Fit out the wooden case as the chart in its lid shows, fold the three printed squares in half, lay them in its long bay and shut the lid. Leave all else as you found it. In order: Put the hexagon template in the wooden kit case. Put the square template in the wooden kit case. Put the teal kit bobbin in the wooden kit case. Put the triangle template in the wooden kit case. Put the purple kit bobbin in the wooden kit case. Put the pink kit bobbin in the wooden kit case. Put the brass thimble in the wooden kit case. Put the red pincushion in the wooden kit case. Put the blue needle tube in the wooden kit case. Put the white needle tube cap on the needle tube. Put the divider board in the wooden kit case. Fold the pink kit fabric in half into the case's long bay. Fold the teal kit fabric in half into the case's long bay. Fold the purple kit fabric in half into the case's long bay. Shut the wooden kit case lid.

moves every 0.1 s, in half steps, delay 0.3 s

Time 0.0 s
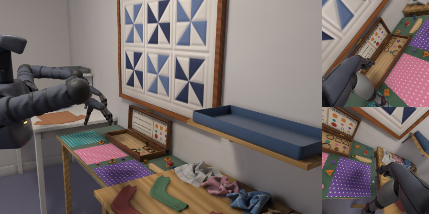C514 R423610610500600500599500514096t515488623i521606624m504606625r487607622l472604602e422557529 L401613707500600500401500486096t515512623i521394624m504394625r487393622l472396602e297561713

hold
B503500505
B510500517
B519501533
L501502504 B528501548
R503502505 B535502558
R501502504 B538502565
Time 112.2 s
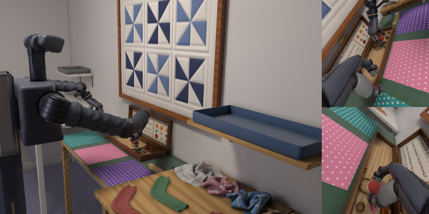C514 R463665689500600500460500592035t515521624i524570625m506570625r490543556l478542551e458611592 L398637725500600500402500522029t514475625i524431625m507431625r490460566l479461560e297581721

R500502500
R500500500
hold
hold
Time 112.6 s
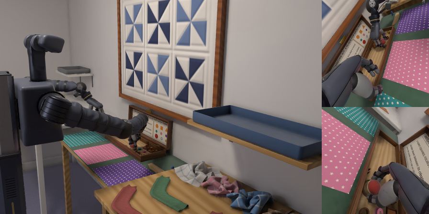C514 R460671692500600500460500592035t515521624i524570625m506570625r490543556l478542551e456613595 L398637724500600500402500522029t514475625i524431625m507431625r490460566l479461560e297581721

R500502500
R498506500
R498508500
R500508500
R500508500
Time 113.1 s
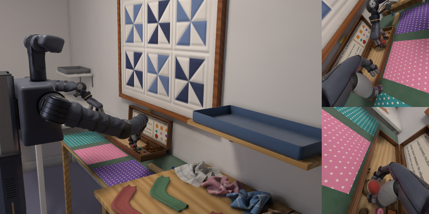C514 R460671692500600500460500592035t515521624i524570625m506570625r490543556l478542551e455613595 L398637725500600500402500522029t514475625i524431625m507431625r490460566l479461560e297581721

R500508500
hold
hold
hold
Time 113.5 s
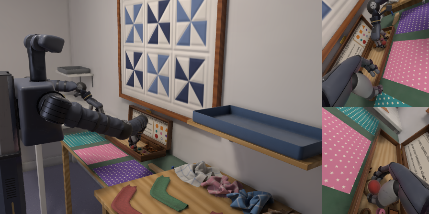C514 R460674692500600500460500592035t515521624i524570625m506570625r490543556l478542551e455614595 L398637725500600500402500522029t514475625i524431625m507431625r490460566l479461560e297581721

hold
R500502498t500511498i500497499m499494498
Rt500504500i500499500m500498500
R502502498t500499500i500501500m500501500
R502498498t500498500i500502500m500502500
R500484498t500497500i500503500m500503500
R500464498t500504499i500499500m500499500r500498510l501497509
R505444495t500511499i500496500m500496500r500498509l501497508
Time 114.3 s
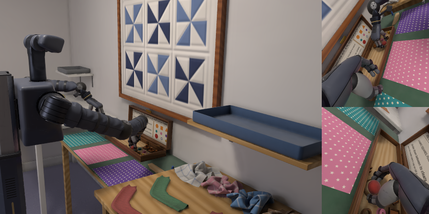C514 R460674692500600500460500591037t515519625i524571625m506571625r490543556l478542551e455615595 L398637724500600500402500522029t514475625i524431625m507431625r490460566l479461560e297581721

R513434486t501516497i499493499m500493498r500499504l500499503
R521446474500506500500t499500500i500500501m500501500r500500503l500500502
R532466459500516500500t500501500i500498500m500498500r500500501l500500501
R538484450500524500500t499496501i500500501m500501501r500500502l500500502e534492439
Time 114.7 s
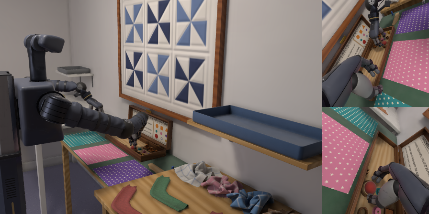C514 R461667691500600500460500592034t515522624i524571625m506571625r490540563l479539558e457612593 L398637725500600500402500522029t514475625i524431625m507431625r490460566l479461560e297581721

R541494447500530500500t500503500i500498499m500498500e531496435
R541498447500532502500t500498501i501500500m500501501e527498436
R541500447500532502500i500501500m500500501
R543500447500534500500
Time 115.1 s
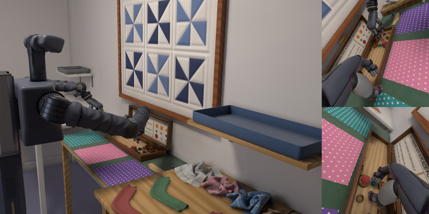C514 R467658683500600500470500595026t515527624i524568625m506568625r490540565l478539559e464609583 L398637725500600500402500522029t514475625i524431625m507431625r490460566l479461560e297581721

R543502445500534500500
R543500445500532500500
R543500445500532500500
R541500447500532500500
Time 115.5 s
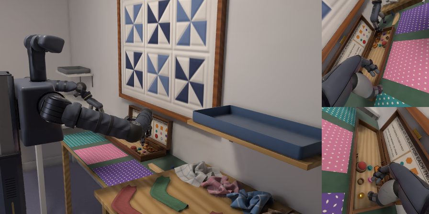C514 R476658671500600500495500600028t515525624i524568625m506568626r490541566l478539559e469609569 L398637725500600500402500522029t514475625i524431625m507431625r490460566l479461560e297581721

R541500447498534500500
R543500445498534500500
R543500445500532500500e503490454
R541500445500532500500
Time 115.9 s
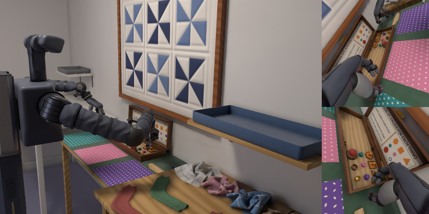C514 R484658660500600501517499599028t515525625i523568625m506568626r490541566l478539559e471609556 L398637724500600500402500522029t514475625i524431625m507431625r490460566l479461560e297581721

R541500447500532500500
R541502447500534500500
R543500445500534500500
R543498445500532500500
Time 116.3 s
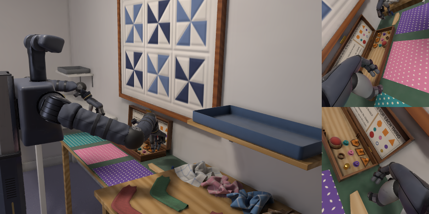C514 R495658647500600500544500590028t515525625i523568625m506568626r490541566l478539559e471608546 L398637725500600500402500522029t514475625i524431625m507431625r490460566l479461560e297581721

R541500445498532500500
R540504449498532500500
R540508453500532500500
R539522457500520500500
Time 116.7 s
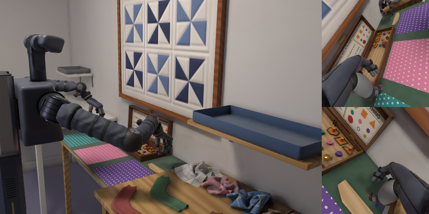C514 R504658635500600501565500576028t515525625i523568625m506568626r490541566l478539559e470608537 L398637725500600500402500522029t514475625i524431625m507431625r490460566l479461560e297581721

R533534464
R525532474
R515524485e499498494
R507512493
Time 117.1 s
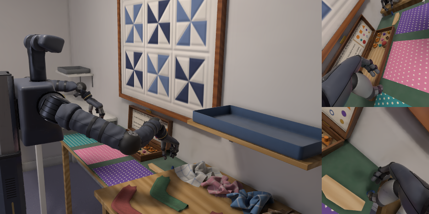C514 R512660624500600500580500561028t515525625i523568625m506568626r490541566l478539559e468608532 L398637725500600500402500522029t514475625i524431625m507431625r490460566l479461560e297581721

hold
hold
R498506502
R500512502
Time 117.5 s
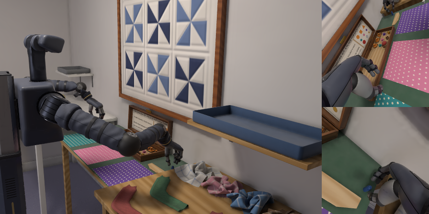C514 R516666620500600500580500561028t515525625i523568625m506568626r490541566l478539559e468608530 L398637724500600500402500522029t514475625i524431625m507431625r490460566l479461560e297581721

R500520502
R500524502
R500524500500502500500
R500522500
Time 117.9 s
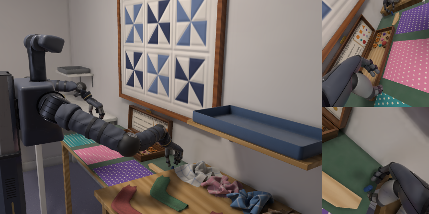C514 R516667620500600500580500561028t515525625i523568625m506568626r490541566l478539559e468609531 L398637724500600500402500522029t514475625i524431625m507431625r490460566l479461560e297581721

R500518500
R500512500
hold
hold
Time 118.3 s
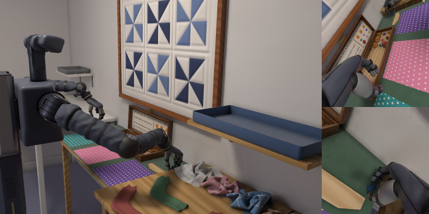C514 R516673620500600500580500560028t515525625i523568625m506568626r490541566l478539559e467611532 L398637724500600500402500522029t514475625i524431625m507431625r490460566l479461560e297581721

hold
Rt500506500i500495500m500494500
hold
Rt500506500i500495500m500494500
Rt500505500i500495500m500494500
Rt500505500i500495500m500494500
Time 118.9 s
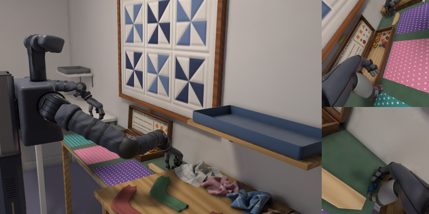C514 R516674620500600500580500560026t515526625i523567625m506567626r490541566l478539559e467612532 L398637724500600500402500522029t514475625i524431625m507431625r490460566l479461560e297581721

Rt500505500i500495500m500494499
Rt500500499i500495500m500499499
Ri500495500
Ri500494500
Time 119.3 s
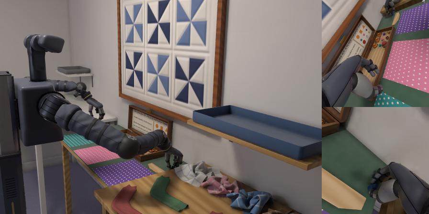C514 R516674620500600500580500560012t515533625i524560626m506559626r490541566l478539559e467612532 L398637724500600500402500522029t514475625i524431625m507431625r490460566l479461560e297581721

Rt500506499i500499499m500497499
Rt501511497i499498498m500495498r500500498l501500498
Rt501511498r500500497
Rt501509498l501500497
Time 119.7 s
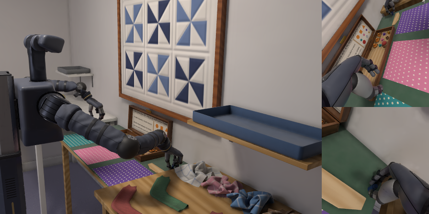C514 R516674620500600500580500560011t515531624i524555626m506559626r490541566l478539559e467612532 L398637724500600500402500522029t514475625i524431625m507431625r490460566l479461560e297581721

Rt500508498r500500497
Rr500500497l500500498
Ri499496499l500500498
Rr500500497l500500498
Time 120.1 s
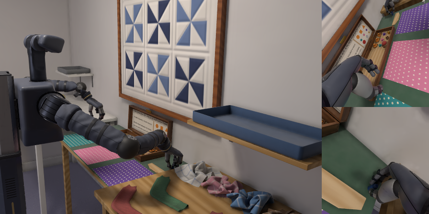C514 R516674620500600500580500560009t516534624i524556625m506558626r490540563l479539558e467612532 L398637724500600500402500522029t514475625i524431625m507431625r490460566l479461560e297581721

R498490500500498500500
R498472500500496500500r500501498l500501498
R498450500500494500500
R493434503500494500500
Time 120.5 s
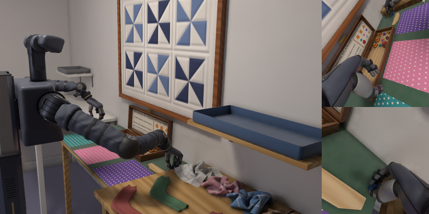C514 R516674620500600500580500560009t516534624i524556625m506558626r490540560l479539555e467612532 L398637724500600500402500522029t514475625i524431625m507431625r490460566l479461560e297581721

R482440517500492500500r499501499l500501499
R466464538500488500500
R455484554500486500500m500495498r500501499
R449494562500486502500e507504538
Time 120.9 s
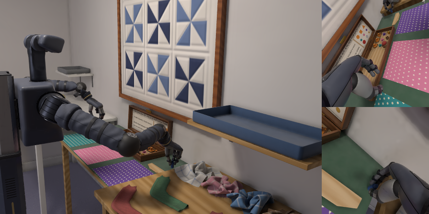C514 R516664621500600500578500563009t516534624i524556626m506558626r490541558l479540553e468608530 L398637724500600500402500522029t514475625i524431625m507431625r490460566l479461560e297581721

R447500561500488502500t500509498e508502542
R449500562500488500500
R449500562500486500500m499494498r500501499
R450500560500488500500t500509497i499496498l500500499
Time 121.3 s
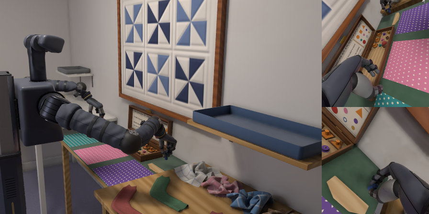C514 R507659631500600500571500570009t516534624i524556626m507558626r490542557l478541552e469608536 L398637725500600500402500522029t514475625i524431625m507431625r490460566l479461560e297581721

R450500560500488500500
R449500562500488500500
R450500560500488500500
R450500560500488500500e496502552
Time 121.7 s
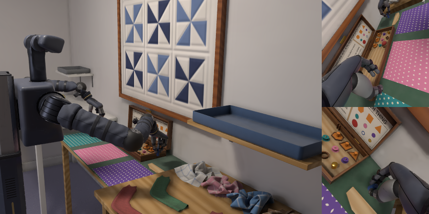C514 R496659645500600500564500577008t516534625i524556625m506558626r490543556l478541551e470610546 L398637724500600500402500522029t514475625i524431625m507431625r490460566l479461560e297581721

R449498562502486500500e495498556
R449498562502486500500
R450502560500488500500
R450506560500488498500
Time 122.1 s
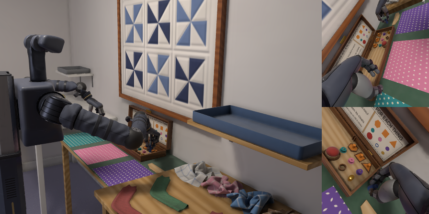C514 R485659658500600499557501582008t516534624i523556625m506558626r490543556l478541551e469611558 L398637725500600500402500522029t514475625i524431625m507431625r490460566l479461560e297581721

R455516554500490498500
R465534542
R479540526
R490534510
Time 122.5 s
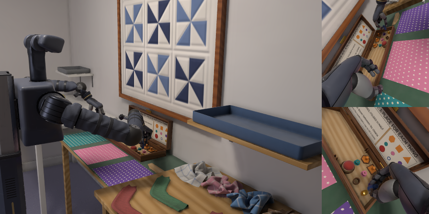C514 R474659672500600500548500588008t516534624i523556625m506558626r490543556l478541551e467612570 L398637725500600500402500522029t514475625i524431625m507431625r490460566l479461560e297581721

R498522500
R500510498
hold
hold
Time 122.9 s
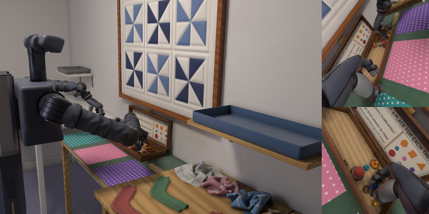C514 R468667679500600500547500588008t516534624i523556625m506558626r490543556l478541551e463616577 L398637725500600500402500522029t514475625i524431625m507431625r490460566l479461560e297581721

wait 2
R500500500
R500502502
R500504502
R500506500
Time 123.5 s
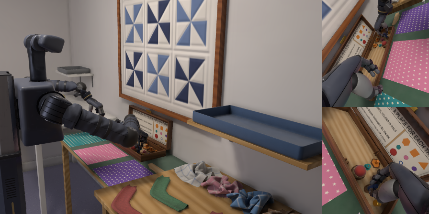C514 R468668679500600500547500588008t516534624i523556625m506558626r490543556l478541551e463617576 L398637725500600500402500522029t514475625i524431625m507431625r490460566l479461560e297581721

R500508498
R500508500
R500508500
R500508500
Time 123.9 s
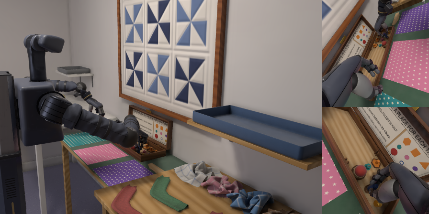C514 R468669679500600500547500588008t516534624i523556625m506558626r490543556l478541551e463617577 L398637725500600500402500522029t514475625i524431625m507431625r490460566l479461560e297581721

R500508498
hold
R500502500
R500500500
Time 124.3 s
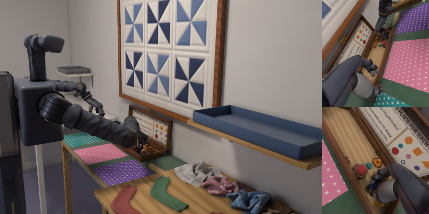C514 R468671679500600500547500588008t516534624i523556625m506558626r490543556l478541551e462618577 L398637725500600500402500522029t514475625i524431625m507431625r490460566l479461560e297581721

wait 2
Rt499505499i500498500m500497499
Rt501500500i500499500m500499500
Rt500498500i500501500m500501500
Rt500497500i500503500m500503500
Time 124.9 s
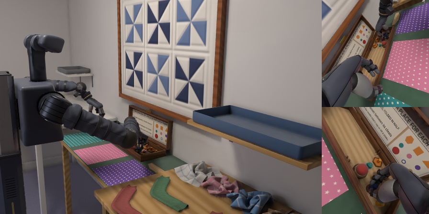C514 R468672679500600500547500588008t516534624i523556625m506558626r490543556l478541551e462618577 L398637725500600500402500522029t514475625i524431625m507431625r490460566l479461560e297581721

Rt500497500i500505500m500504500
Rt500497500m500504500
Rt500499500i500504500m500503500r500500503l501498502
Rm500502499r500500504l501498505
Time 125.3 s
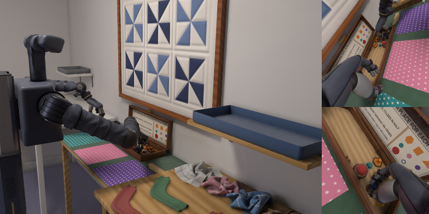C514 R468672679500600500547500588012t516531625i524558625m506560626r490543556l478541551e462618577 L398637725500600500402500522029t514475625i524431625m507431625r490460566l479461560e297581721

Rr500499503
Rr500498506
Rl500500502
Rr499500502
